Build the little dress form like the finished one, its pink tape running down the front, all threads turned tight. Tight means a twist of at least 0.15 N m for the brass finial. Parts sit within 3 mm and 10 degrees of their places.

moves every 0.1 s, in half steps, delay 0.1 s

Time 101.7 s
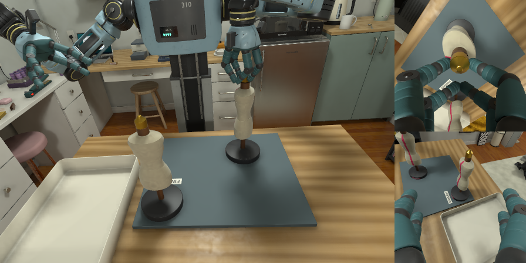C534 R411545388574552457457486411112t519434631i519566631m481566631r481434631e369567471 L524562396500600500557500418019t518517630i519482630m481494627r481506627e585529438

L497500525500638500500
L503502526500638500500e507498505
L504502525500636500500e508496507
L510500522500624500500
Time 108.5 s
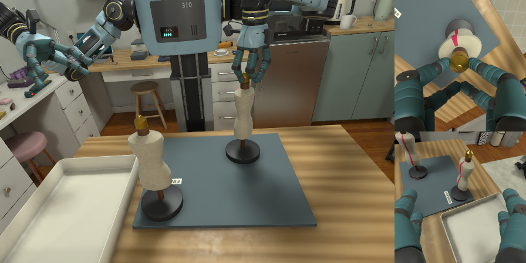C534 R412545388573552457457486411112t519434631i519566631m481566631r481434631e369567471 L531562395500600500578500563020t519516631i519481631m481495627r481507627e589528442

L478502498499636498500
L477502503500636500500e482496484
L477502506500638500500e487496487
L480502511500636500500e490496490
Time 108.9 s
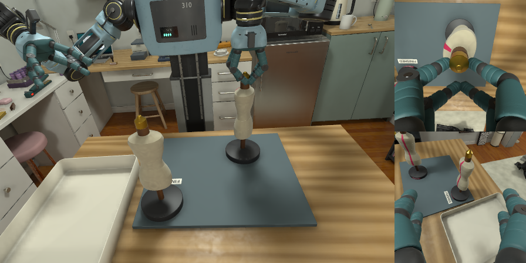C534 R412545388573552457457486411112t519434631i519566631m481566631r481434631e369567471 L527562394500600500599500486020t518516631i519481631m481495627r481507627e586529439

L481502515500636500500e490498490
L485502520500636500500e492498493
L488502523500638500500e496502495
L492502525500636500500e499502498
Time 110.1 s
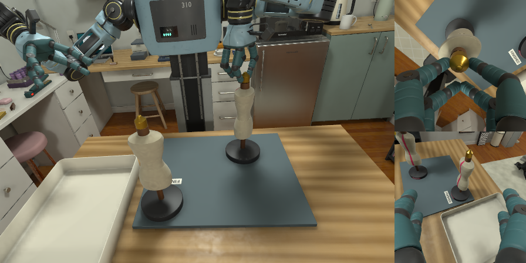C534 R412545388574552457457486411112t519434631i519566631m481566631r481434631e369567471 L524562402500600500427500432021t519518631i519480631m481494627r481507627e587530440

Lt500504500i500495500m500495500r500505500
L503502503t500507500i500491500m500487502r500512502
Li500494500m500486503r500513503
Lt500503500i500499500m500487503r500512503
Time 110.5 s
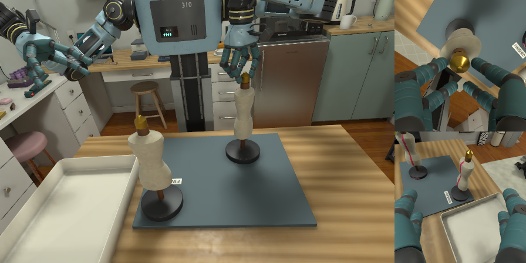C534 R412545388574552457457486411112t519434631i519566631m481566631r481434631e369567471 L524563403500600500421500438033t519523631i519474631m481487628r481514628e588530441

L501502502500498500500i500502500
L500502500500484500500m500495501r500505501
L497502497500464500500
L495502494500434500500
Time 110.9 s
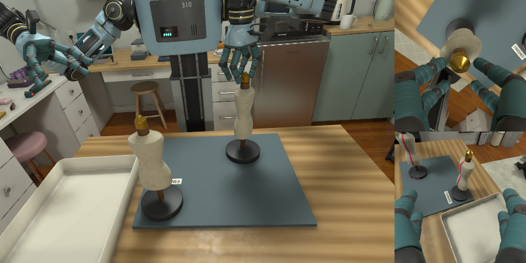C534 R412545388574552457457486411112t519434631i519566631m481566631r481434631e369567471 L524563403500600500424500434035t519525631i519474631m481477631r481524630e588530441

L492502491500408500500
L493502485500386500500
L496502483500374500500e490492488
L501502482500366500500e489488493
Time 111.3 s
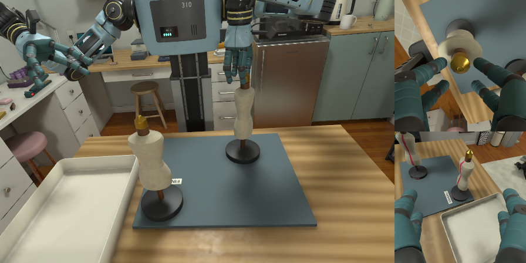C534 R412545388573552457457486411112t519434631i519566631m481566631r481434631e369567471 L523563400500600500471500404034t519525631i519475631m481476631r481525631e586530439

L503500482500364500500
L509500482500364500500
L513502484500364500500
L517502486499364498500
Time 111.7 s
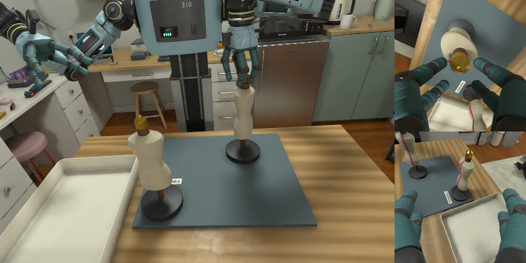C534 R412545388573552457457486411112t519434631i519566631m481566631r481434631e369567471 L524562397500600500550500413034t519525631i519475631m481476631r481525631e585529438

L518502491499364498500e504492505
L521502494500364500500e509492508
L522502498500364500500e510492510
L522500502500364500500e512492511
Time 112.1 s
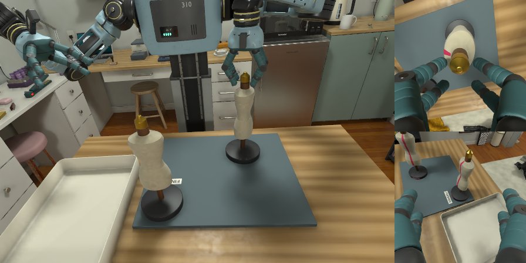C534 R412545388574552457457486411112t519434631i519566631m481566631r481434631e369566471 L527563395500600500597500478034t519525631i519475631m481476631r481525631e586529439

L522500508500362500500
L520502512500362500500
L518502516500364500500
L515502519500364500500
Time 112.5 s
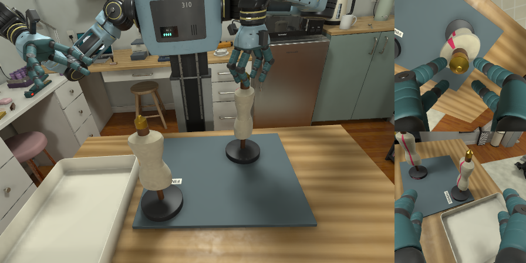C534 R412545388574552457457486411112t519434631i519566631m481566631r481434631e369567471 L530563396500600500582500557034t519525631i519475631m481476631r481525631e588528441

L512502521500364500500
L508502522500364500500e510490512
L503502523500364500500
L498500522500364500500
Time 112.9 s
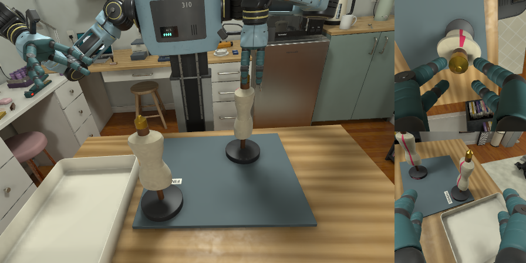C534 R412545388574552457457486411112t519434631i519566631m481566631r481434631e369567471 L532563399500600500515500599034t519525631i519475631m481476631r481525631e591528444

L495500522500362500500
L491500520500362500500
L487502518500364500500e499492498
L484502515500364500500e496490495
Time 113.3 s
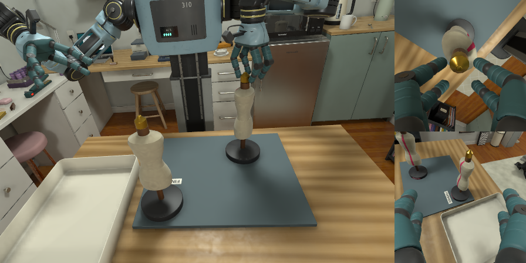C534 R412545388574552457457486411112t519434631i519566631m481566631r481434631e369567471 L531562402500600500437500578034t519525631i519475631m481476631r481525631e592528445

L482502512500366500500t500496500i500504500m500503501r500497501e494490492
L481502508500376500500t500496499i500506499m500505499r500495499e491492489
L484502505500392500500t500495500i500505500m500504500r500496500e487490487
L488502502500420500500t500495500i500505500m500505500r500495500
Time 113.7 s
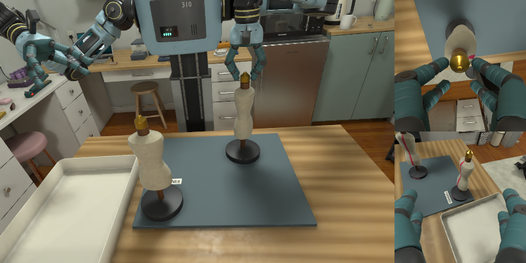C534 R412545388574552457457486411112t519434631i519566631m481566631r481434631e369566471 L528563404500600500401500511028t519522631i519478631m481478631r481522631e591526444

L493502501500446500500i500504500
L496502501500472500500t500495500i500505500m500504500r500496500
L500502503500488500500t500500499i500499500m500504500r500496500
Lt500501500m500504500r500496500
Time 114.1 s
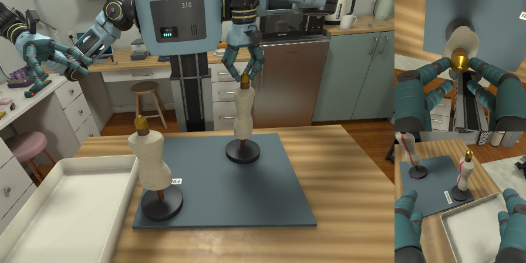C534 R412545388573552457457486411112t519434631i519566631m481566631r481434631e369567471 L526563404500600500402500480021t519518631i519481631m481483631r481518631e590526443

Lt500496499i500506498m500503499r500497499
Lt500490497i500514495m500509496r500491496
L501502502500504500500t500486495i500520492m500516493r500484493
L504502502500516500500t500486495i500520492m500515493r500485493
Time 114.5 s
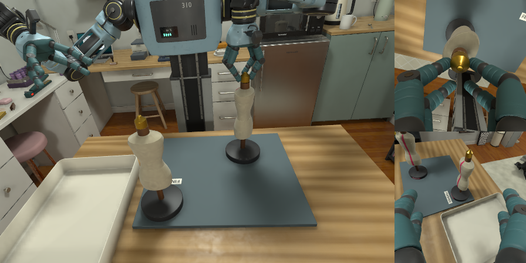C534 R412545388574552457457486411112t519434631i519566631m481566631r481434631e369567471 L526563404500600500402500479019t519517631i519482631m481489629r481512629e590526443

L507500502500536500500i500520492
L513500503500564500500m500507497r500493497
L517500502500590500500
L519500498498612501500
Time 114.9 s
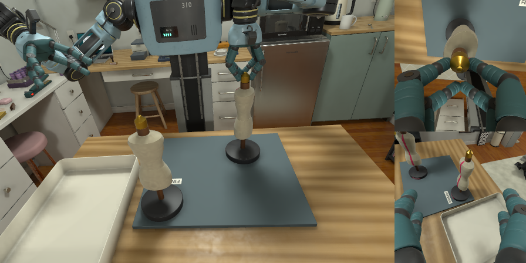C534 R412545388574552457457486411112t519434631i519566631m481566631r481434631e369567471 L527563404500600500400500505018t519517631i519482631m481494627r481506627e590526443

L519502495498626501500
L519502492500634500500e504498505
L517500486500636500500e501494502
L513500484500638500500
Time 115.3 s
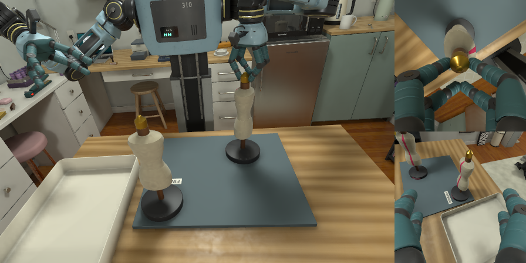C534 R412545388573552457457486411112t519434631i519566631m481566631r481434631e369567471 L531563403500600500430500571018t519516631i519482631m481494627r481506627e592527445

L509502482500638500500
L505502481500636500500
L501500482500636500500
L495500481500636500500
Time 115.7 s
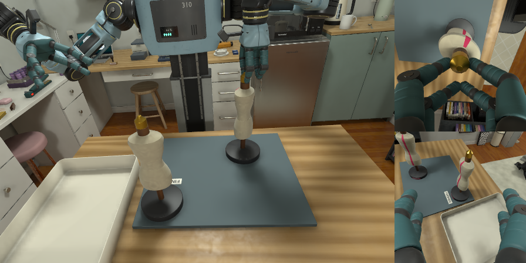C534 R412545388573552457457486411112t519434631i519566631m481566631r481434631e369567471 L532563399500600500505500600018t519516631i519482631m481494627r481506627e591528445

L492502483498638501500e485498484
L486502486498638501500e485494484
L484500490498638501500e483496483
L481500492500636500500e483498483
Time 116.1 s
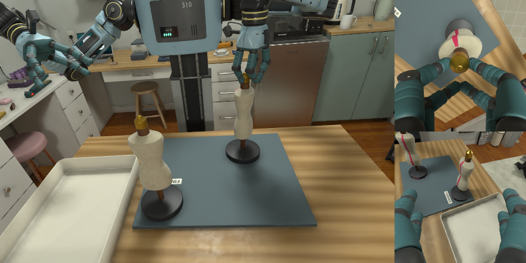C534 R412545388573552457457486411112t519434631i519566631m481566631r481434631e369567471 L531563395500600500577500564018t518516631i519482631m481494627r481506627e589528442

L479502496500636500500e483500483
L478502502500636500500e482496484
L479502506500636500500
L480500511500638500500
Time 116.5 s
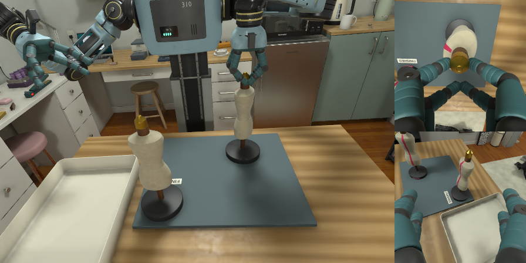C534 R412545388573552457457486411112t519434631i519566631m481566631r481434631e369566471 L527563394500600500599500487018t518516631i519482631m481494627r481506627e587528440

L481502515500638500500
L484502518500638500500
L489502522500636500500e495498494
L493502523500636500500e500496500
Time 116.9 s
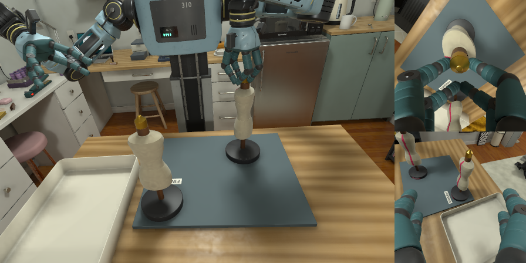C534 R412545388574552457457486411112t519434631i519566631m481566631r481434631e369567471 L524563396500600500558500418018t518516631i519482631m481494627r481506627e585529438

L497502525500636500500e503496503
L500502526500636500500e507498505
L504502525500634500500
L508502522500624500500
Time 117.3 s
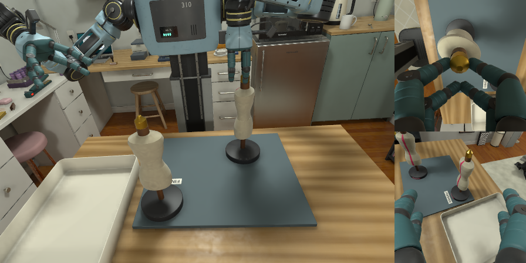C534 R411545388574552457457486411112t519434631i519566631m481566631r481434631e369567471 L523563400500600500480500402018t518516631i519482631m481494627r481506627e585529439

L511502520500608500500t500490496i500516494m500505497r500494497
L510502512500580500500t500497499i500505498m500502499r500498499
L508502509500552500500t500501500i500499500m500499500r500501500
L505502506500528500500t500503500i500497500m500497500r500503500
